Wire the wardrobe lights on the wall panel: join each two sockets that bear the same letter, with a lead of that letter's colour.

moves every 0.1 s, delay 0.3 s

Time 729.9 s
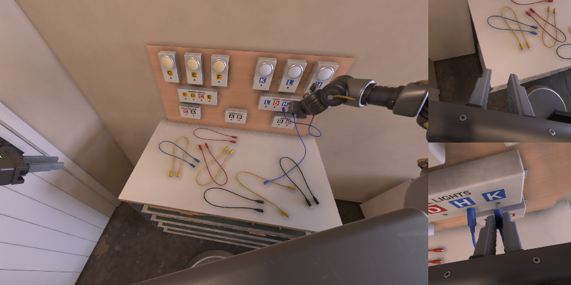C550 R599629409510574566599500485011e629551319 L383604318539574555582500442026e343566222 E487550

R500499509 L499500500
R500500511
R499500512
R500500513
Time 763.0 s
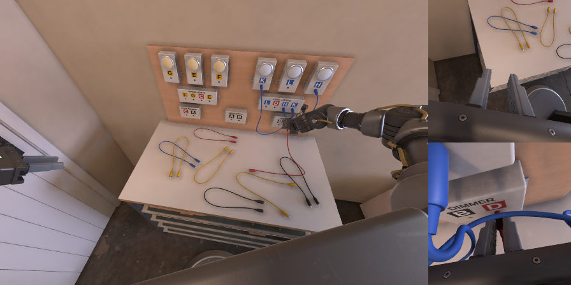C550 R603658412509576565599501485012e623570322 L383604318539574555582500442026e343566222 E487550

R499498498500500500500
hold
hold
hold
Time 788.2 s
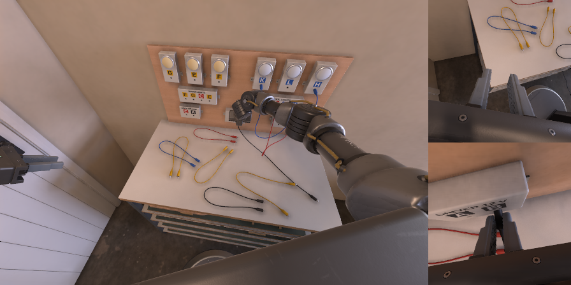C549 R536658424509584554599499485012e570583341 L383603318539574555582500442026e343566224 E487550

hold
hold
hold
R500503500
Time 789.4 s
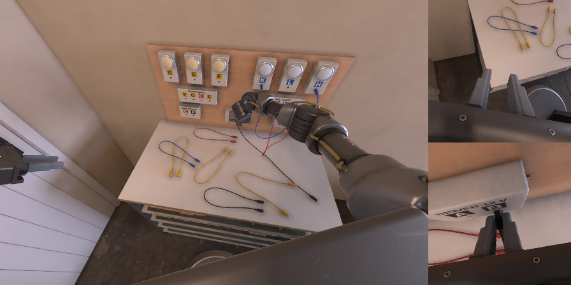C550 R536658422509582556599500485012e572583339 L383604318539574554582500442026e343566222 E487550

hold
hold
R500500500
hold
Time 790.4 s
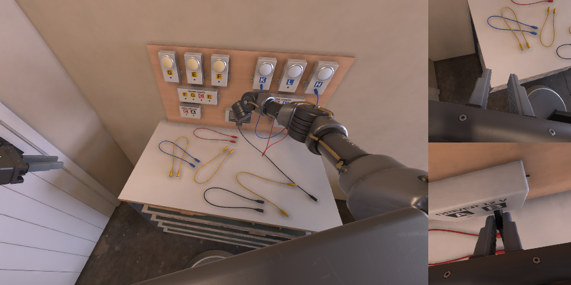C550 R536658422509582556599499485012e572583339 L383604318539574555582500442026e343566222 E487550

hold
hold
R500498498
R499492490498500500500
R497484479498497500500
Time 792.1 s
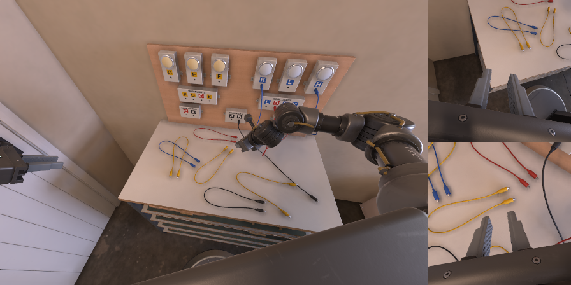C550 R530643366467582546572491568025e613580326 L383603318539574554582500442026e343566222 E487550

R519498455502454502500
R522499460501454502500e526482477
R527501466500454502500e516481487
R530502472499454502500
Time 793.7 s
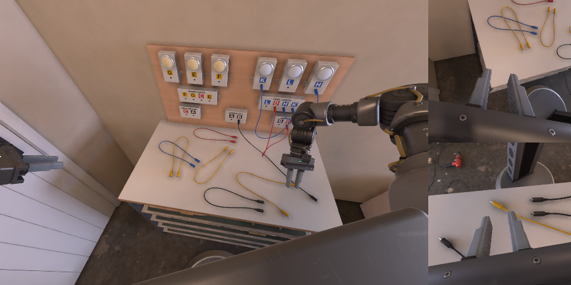C550 R583655320495577436400491498025e618561328 L383604318539574555582500442026e343566222 E487550

R549527504502467496500
R533518504502478497500
R517510503501487499500
hold
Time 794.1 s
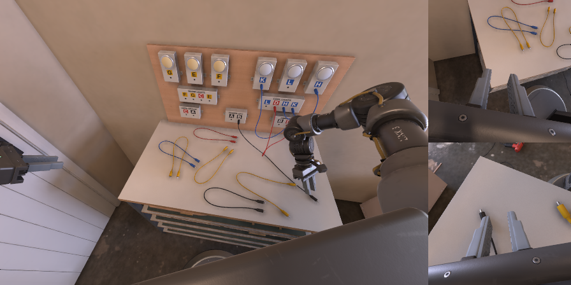C550 R607668321534576445416498445025e608564334 L383604318539574554582500442026e343566222 E487550

R501500501
hold
hold
hold
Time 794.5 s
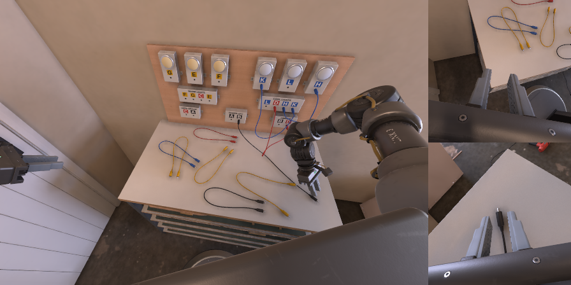C550 R614671322543577452426499433025e607567334 L383604318539574555582500442026e343566222 E487550

R503508499500501499500
R506516498500502499500
R506525497500502499500
R505527498
R502523499
R500515500
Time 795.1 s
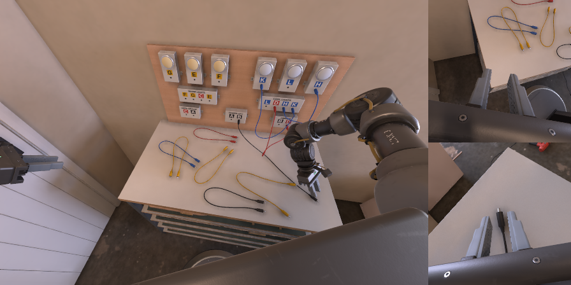C550 R615674322543576451425500434025e606569334 L383604318539574555582500442026e343566222 E487550

R500507500
R500502500500500500475
hold
hold
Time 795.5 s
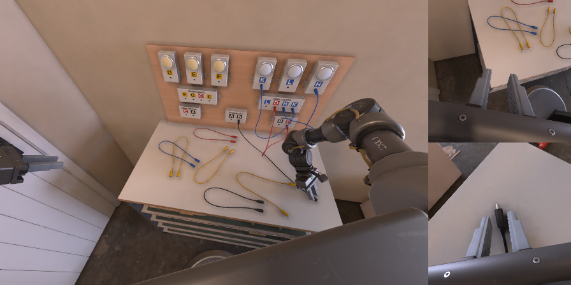C550 R616683322543576451425500434025e603576333 L383604318539574554582500442026e343566222 E487550

hold
hold
hold
hold
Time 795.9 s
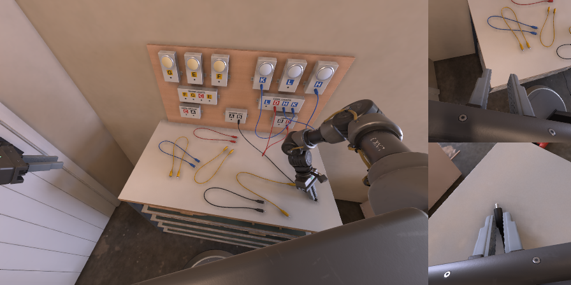C550 R616683322543576451425500434012e603577333 L383604318539574555582500442026e343566222 E487550

hold
R500489500
R499478499500502500500
R491468495500513500500
R481466490499525500500
R473472488498536501500
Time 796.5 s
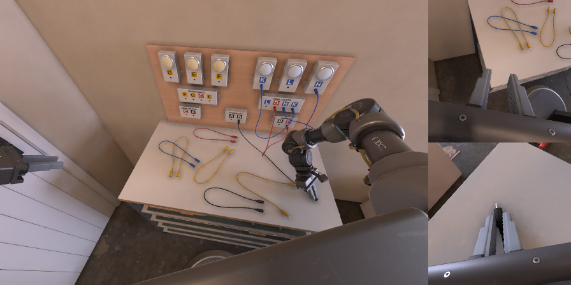C550 R616681322543576451425500434012e603576333 L383604318539574554582500442026e343566222 E487550

R469482487498541501500
R469488489498544501500
R469490492498544502500
R470491496499544502500
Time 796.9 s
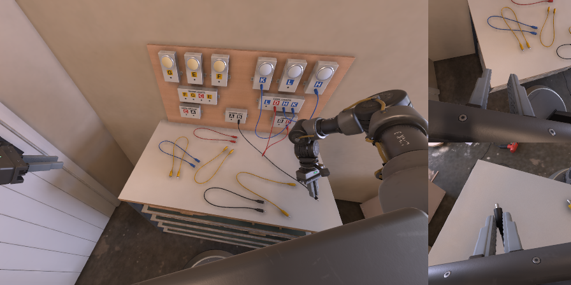C550 R608669318523576439406500465012e611568331 L383604318539574555582500442026e343566222 E487550

R472492500500544501500
R475493506500545501500
R478494511500544501500
R480495516501544500500
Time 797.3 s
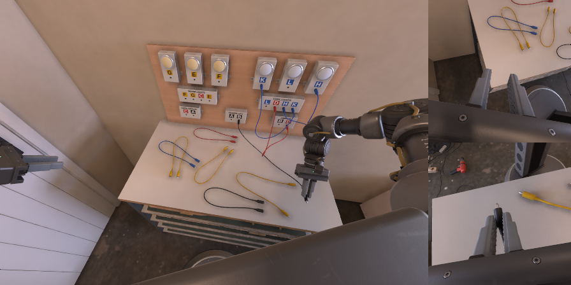C550 R596665316484575436403498523012e622568323 L383604318539574554582500442026e343566222 E487550

R482496519501544499500
R485497522501545499500
R487498525500545499500e524492463
R489498528500545499500
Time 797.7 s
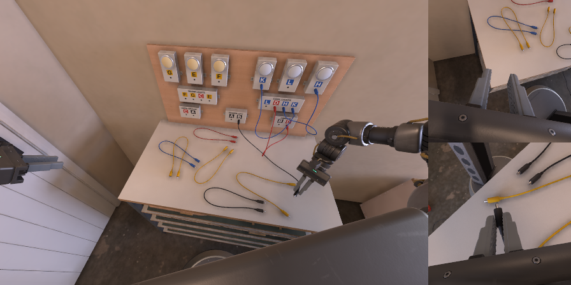C550 R587663320451575456432498573012e636568309 L383604318539574554582500442026e343566222 E487550

R490498530500544499500
R492499532500544499500
R494499533500545500500
R495499535500545500500
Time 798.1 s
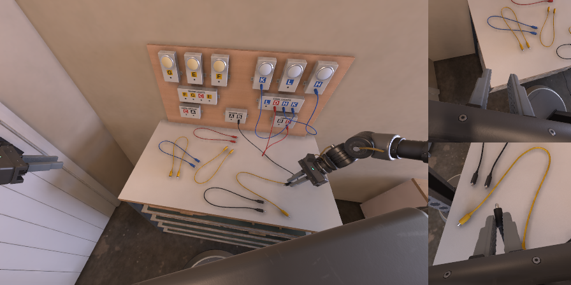C550 R582662330436576491485499599012e646565295 L383603318539574555582500442026e343566222 E487550

R497500537501545500500
R499501538501545501500
R501501540501545501500
R503501543501545501500e488514519
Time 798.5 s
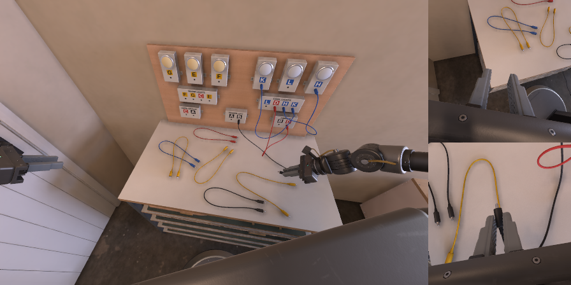C550 R579662345444577532549500587012e649566288 L383603318539574555582500442026e343566222 E487550

R504501546501544500500
R508500554501542500500
R511500562500539500500
R513499567500534500500
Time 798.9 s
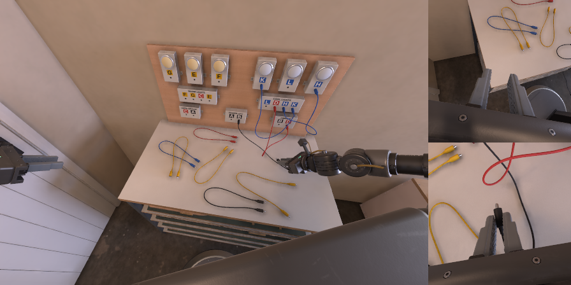C550 R580662359467576556586500551012e647569292 L383603318539574555582500442026e343566222 E487550

R514498567500529499500
R514495565500522499500
R513493560500516499500e467505533
R510492547500509499500e475500525
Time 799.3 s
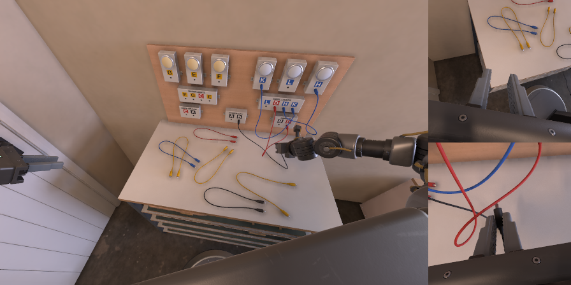C550 R585662386500576565600501499012e634577309 L383604318539574554582500442026e343566222 E487550

R506493532e483497517
R503496515e493499507
hold
hold
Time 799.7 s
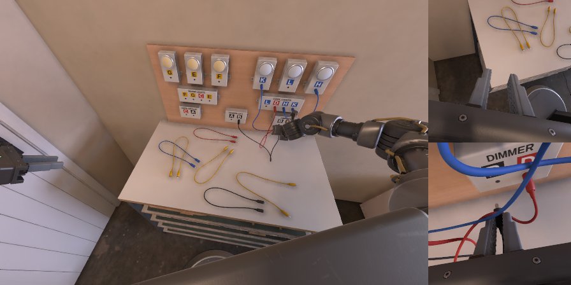C550 R589659405510576564599500484012e624578319 L383604318539574554582500442026e343566222 E487550

hold
R500500500
hold
hold
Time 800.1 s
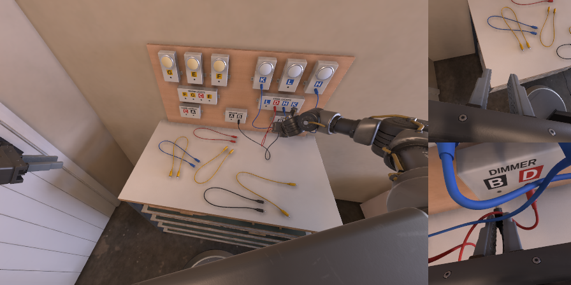C550 R589658407510576565599500485012e623578320 L383603318539574555582500442026e343566222 E487550

R501499501501500500500
R503498502503500500500
R505498503504500500500
R505498504504500499500
R504498505503500499500
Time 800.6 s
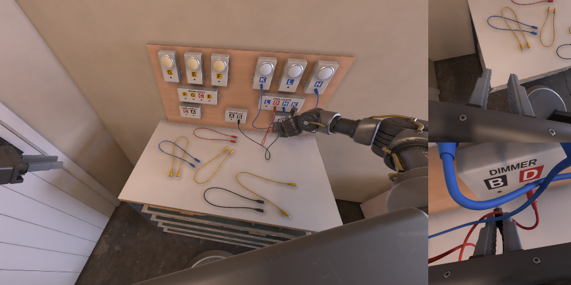C550 R589658407510575565599500485012e623578319 L383603318539574555582500442026e343566222 E487550

R503499506502500500500
R502500506502500500500
R501500506
R501500505
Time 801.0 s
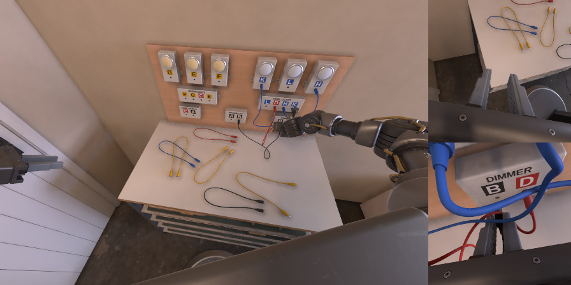C550 R590657408511572568599500485012e624579318 L383603318539574555582500442026e343566222 E487550

R501499506
R501499506
R501499508500500500500
R502499510
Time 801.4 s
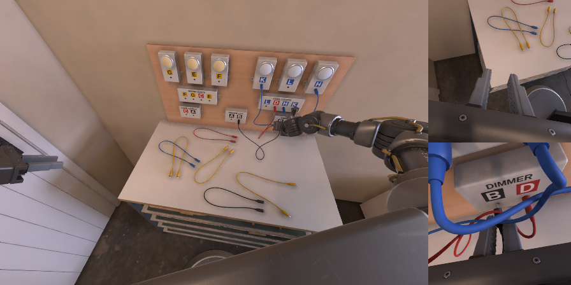C550 R591658411511571569599500485012e623579319 L383603318539574555582500442026e343566222 E487550

R502499511
R501499512
R501499514
R502499515
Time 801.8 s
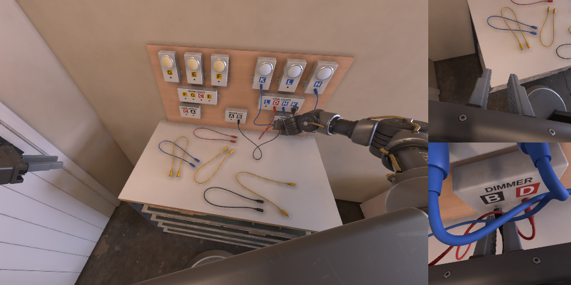C549 R591658412511572568599500485012e622579321 L383603318539574555582500442026e343566223 E487550

R502499516
R500502502500500500500
hold
hold
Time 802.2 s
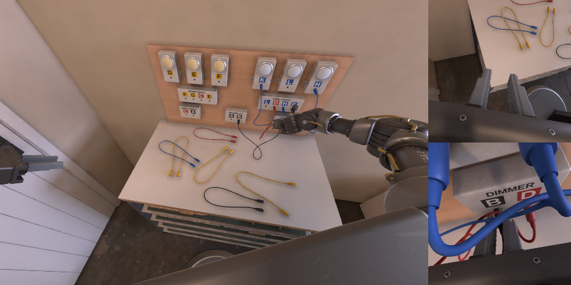C549 R592658414510572568599500485012e621579322 L383603318539574555582500442026e343566223 E487550

hold
hold
hold
hold
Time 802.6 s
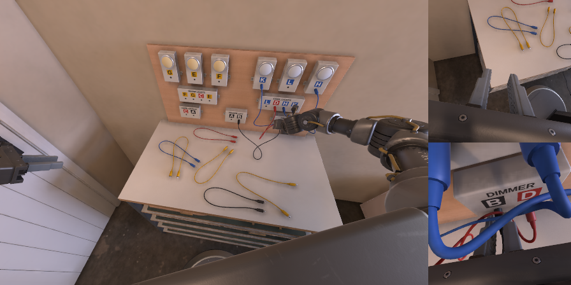C550 R592658413511572568599500485012e621579320 L383603318539574555582500442026e343566222 E487550

R500502499 L501500502
R499502496 L500500501
hold
R499502495 L500500500
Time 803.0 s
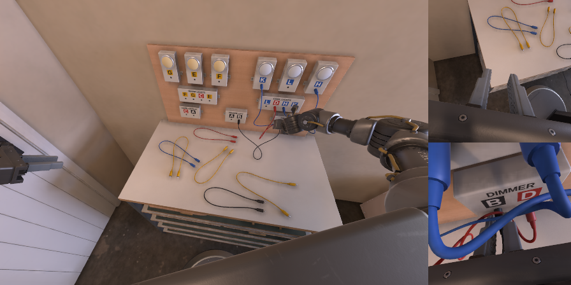C550 R592658413511572568599500485012e621579321 L383603318539574555582500442026e343566223 E487550

hold
hold
hold
R500499499500500500500
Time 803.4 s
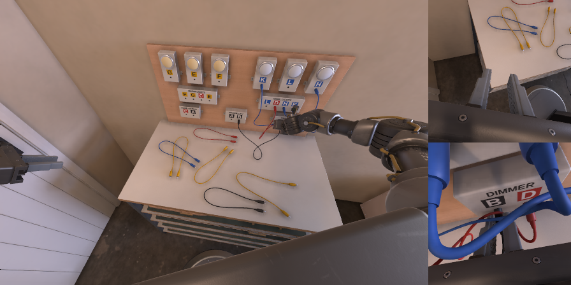C550 R592658412511572569599500485012e622579319 L383603318539574554582500442026e343566222 E487550

hold
hold
hold
R500500500
hold
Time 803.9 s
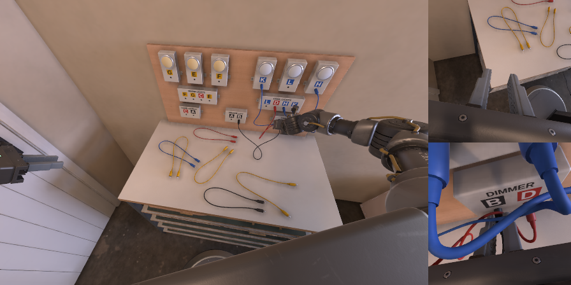C550 R592658413511572569599500485012e622580320 L383603318539574554582500442026e343566222 E487550

hold
hold
R500500500500500500519
hold
hold
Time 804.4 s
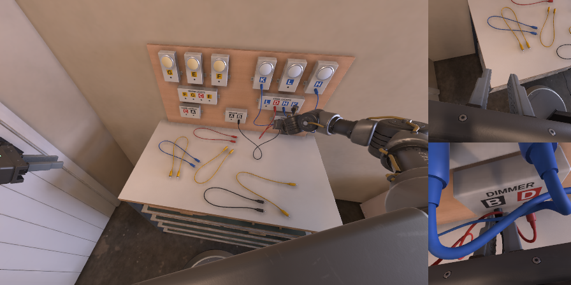C550 R592658413511572569599500485012e622580320 L383603318539574555582500442026e343566223 E487550

hold
hold
hold
hold
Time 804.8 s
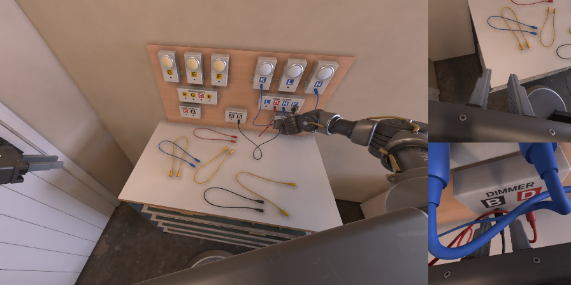C550 R592658413511572569599500485031e622580320 L383603318539574555582500442026e343566223 E487550

hold
hold
R500501496499500500490
R499502493499500500470
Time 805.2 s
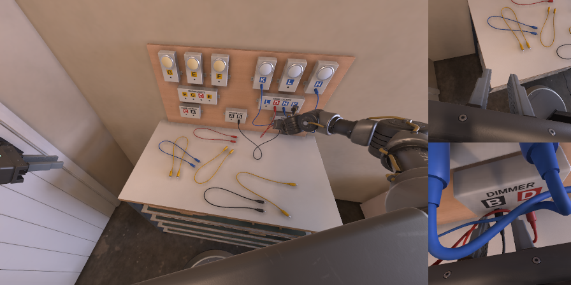C550 R592658413511572569599500485031e622580320 L383603318539574554582500442026e343566223 E487550

R500502493499500500500
hold
R500500499
hold
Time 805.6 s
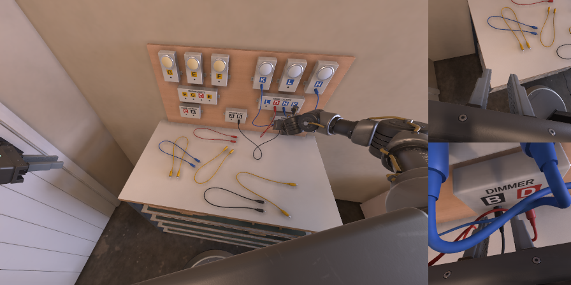C550 R591658411511572568599500485024e622580319 L383603318539574554582500442026e343566222 E487550

hold
hold
hold
hold
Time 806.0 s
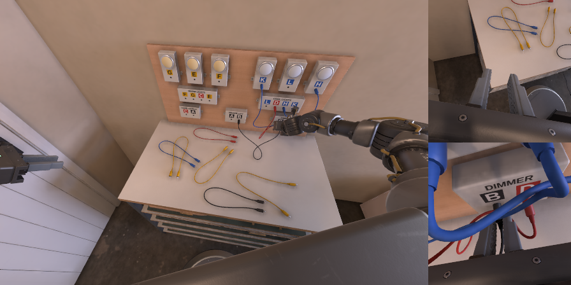C550 R591658411511572568599500485011e623580319 L383603318539574554582500442026e343566222 E487550

hold
R500500501
R501500504
R501500506
R502500508
R502500511501500500500
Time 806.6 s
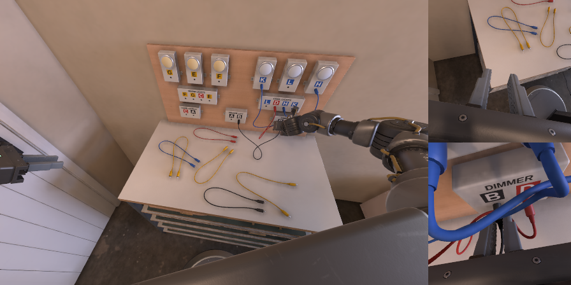C550 R591658411511572568599500485011e622580319 L383603318539574554582500442026e343566223 E487550

R502500513
R503500515
R503500517
R503500516503501500500
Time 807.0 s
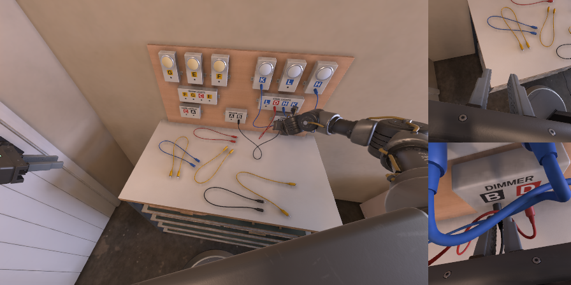C549 R592658412510573567599499485011e622580321 L383603318539574555582500442026e343566224 E487550

hold
R500503502499500500500
hold
hold
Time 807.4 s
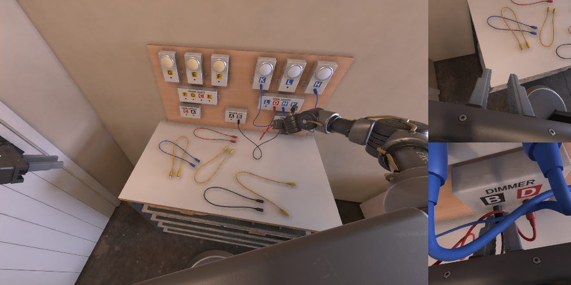C549 R592658414510574567599499486012e621580322 L383603318539574555582500442026e343566224 E487550

hold
hold
R500503503 L501500502
hold
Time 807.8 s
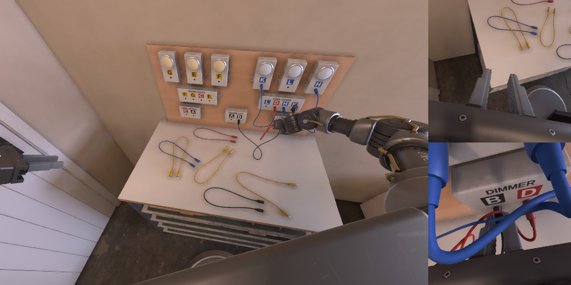C550 R592658412511574566599499485012e621580321 L383603318539574555582500442026e343566223 E487550

R500503502
R500503499
R499503496
R499503492
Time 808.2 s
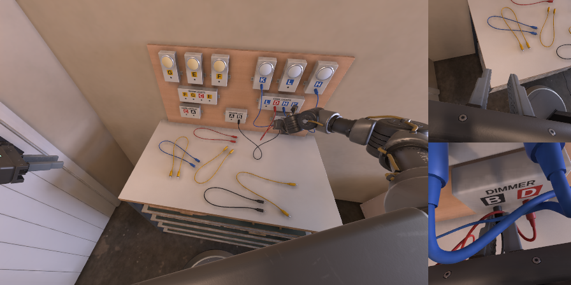C550 R592658413511574566599499485012e621580321 L383603318539574555582500442026e343566223 E487550

R498502487
R497502483
R497502480
R496501478
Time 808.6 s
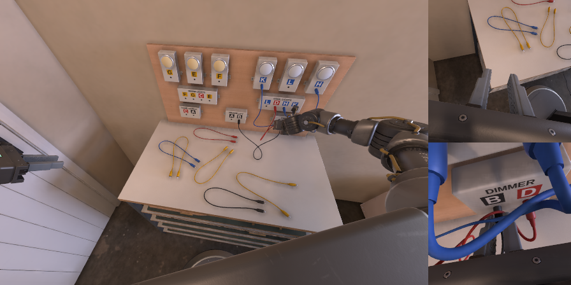C550 R592658411511573568599499485012e622580319 L383603318539575554582500442026e343566222 E487550

R498497486 L500499498
R496500480501498500500
R493501472501496501500 L500501502
R491500463502494501500e520495481
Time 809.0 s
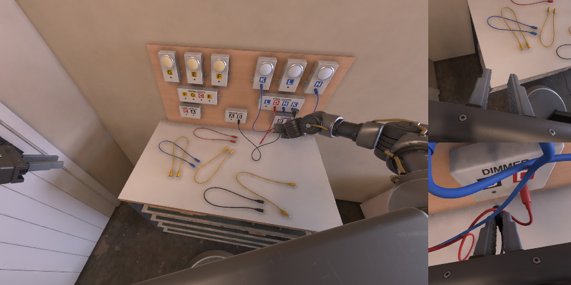C549 R591658406510574566599499486012e625580318 L383603318539574555582500442026e343566223 E487550

R491499459502494501500e520493481
R492499457502494500500
R492498459502494500500
R493494463501493500500
